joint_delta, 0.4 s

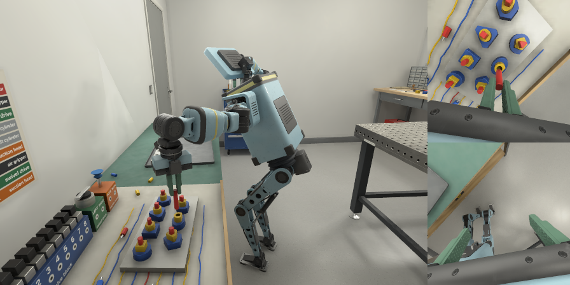R joints 160 66 -84 123 -48 115 -112, 307 -303 331, 0 0 -100, 0 -100 0, 110. L joints 105 120 -75 49 -88 97 -105, 11 853 149, 0 1 -100, -59 -81 -1, 13. Torso joints 397. Base. Camera -424 1340 528, 48 -81 -33, -87 -49 -4

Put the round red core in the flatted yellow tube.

L515504472513503486500487 B500500500
